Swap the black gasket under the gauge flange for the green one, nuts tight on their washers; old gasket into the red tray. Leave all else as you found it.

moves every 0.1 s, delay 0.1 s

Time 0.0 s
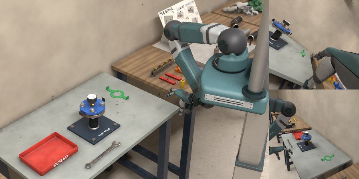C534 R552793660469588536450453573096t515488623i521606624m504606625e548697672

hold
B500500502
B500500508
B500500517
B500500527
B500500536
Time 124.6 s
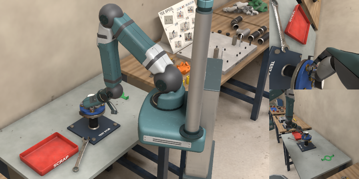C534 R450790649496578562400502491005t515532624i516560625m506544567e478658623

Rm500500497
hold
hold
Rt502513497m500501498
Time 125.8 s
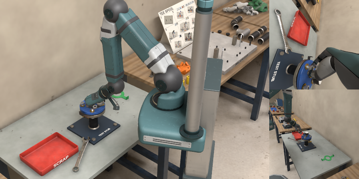C534 R455785644502583556401508492006t516532624i516561625m506545563e483650619

R529522474486503485500
R526546476492503493500
R520561481499502503500
R515563486506501512500
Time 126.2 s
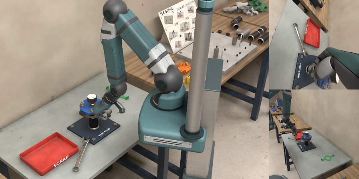C534 R467797633517589542403522493006t516532624i516561625m506545563e482651619

R514562488508501515500
R513562489508501514500
R509552492505500510500
R505538495503500506500
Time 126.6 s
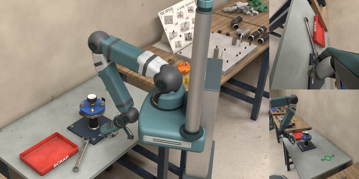C534 R472822629502586551400504496006t516532624i516561625m506545563e465690629

R502520497
hold
R500501500
hold
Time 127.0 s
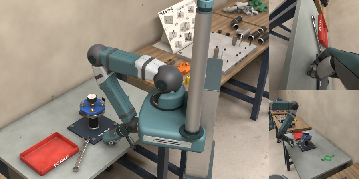C534 R473829628499585552400501496006t516532624i516561625m506545563e463706630

Rt501511496i502489496
Rt500505499i500495499
Rt500499500i500501500
Rt500497500i500503500
Rt500496500i500505500
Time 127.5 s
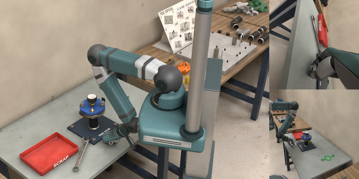C534 R473829628499585552400501496008t515530624i515561625m506545563e463706630

Rt500495500i500507500m500499504
Ri500507500
Rt500498500i500506500m500499508
Ri499505500m500499507
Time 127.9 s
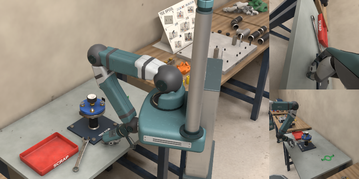C534 R473829628499585552400501496015t515526624i516568625m506544566e463706630

R499492500m500500506
R499481501m500499503
R495464505496504499500i500498500m500500502
R490450510491508498500i500497500m500500502
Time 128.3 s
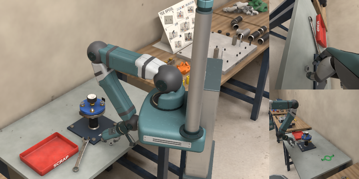C534 R472824628499585552400501497017t515525624i515572625m506543573e463702630

R486441514487512496500
R485438515484513492500
R484435516484514493500
R483433517487515497500
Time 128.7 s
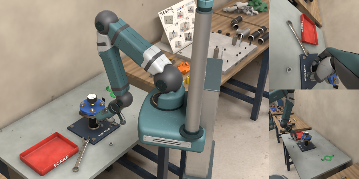C534 R467801633513593534401509512016t515525624i515569625m507543574e473666626

R478438523487521503500
R470447531486529509500
R464468539485535513500
R461491542484537514500
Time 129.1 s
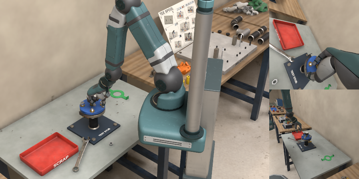C534 R457777642513599511410507542016t515525624i515569625m507543574e495639614

R461511542483537513500
R463521540482535511500
R471522533485529508500
R480519523489521505500
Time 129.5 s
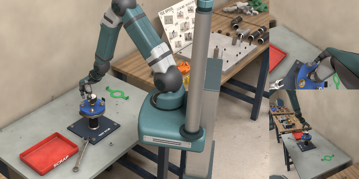C534 R441781657495599484440510579016t515525624i515569625m507543574e491645621

R489512513494511503500
hold
R500501502500501501500
hold
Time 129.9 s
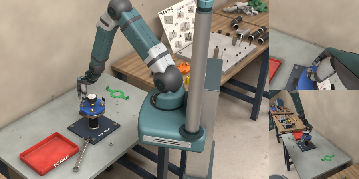C534 R436785662489597477452515586016t515525624i515569625m507543574e487651626

hold
hold
R501505500
R501510500
R501513500
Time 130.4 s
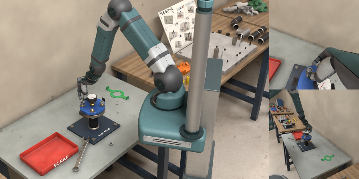C534 R437786662489597477452514586016t515525624i515569625m507543574e487652626

R500511500
R500507500
hold
hold
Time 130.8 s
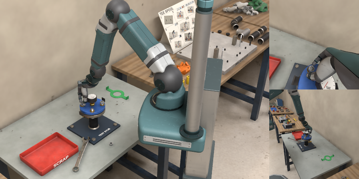C534 R437790662489597477452515586016t515525624i515569625m507543574e485655628

R500500500500500500500
Rt500505500i500496500
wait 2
Rt500504500i500496500
Rt500499500i500496500
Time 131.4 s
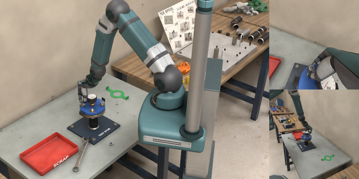C534 R437790662489597477452515586010t515529624i515566625m507543574e485655628

Ri500496500
Ri501496500
Ri501496500
Ri501495500
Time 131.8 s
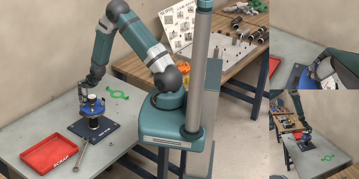C534 R437790662489597477452515586009t515528625i515562625m507543574e485655628

Rt500506499i500496499m500500499
R501500500t501511498i501491497m500500497
Rt501516496i502487495
R500500500500499499500t501514496m500500497
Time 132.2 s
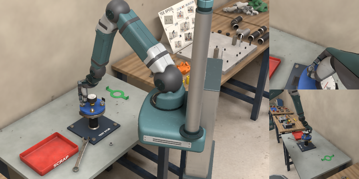C534 R437790662489597477452515586007t515530624i516560625m507543573e485655628

R499499500502493496500t501514496i502485495m500500497
R498499499504486493500m500500497
R498499499505482492500m500500497
R498500499505482492500m500500497
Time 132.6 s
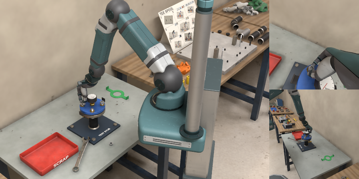C534 R437790662496598479445515582005t515531624i516560625m507543570e485655628

R499499499503488495500
R500498499m500500497
hold
Rm500500497
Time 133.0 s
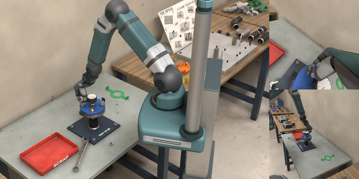C534 R436790662506599484433516572005t515531624i516560625m507544567e484654627

R500499500
hold
Rm500501499
hold
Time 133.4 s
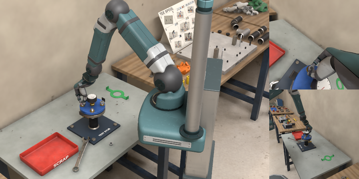C534 R436790662506599484433516572005t515531624i516560625m507544564e484654627

hold
R501495500
R501491498
R503488490501499501500
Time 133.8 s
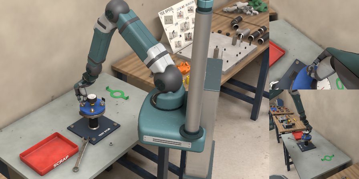C534 R436789662506599484433516572006t515531624i516560625m507545563e485654627

R505488478501499503500
R508490461502498505500
R512495448502496506500
R513507442501495507500
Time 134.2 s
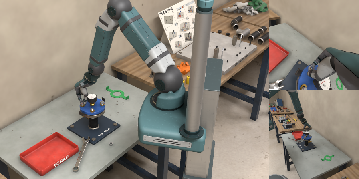C534 R438785654502599486431512571006t515531624i516560625m507545563e487648621

R512520443501495507500
R509537453500495506500
R507552465500496504500
R505561474500497503500
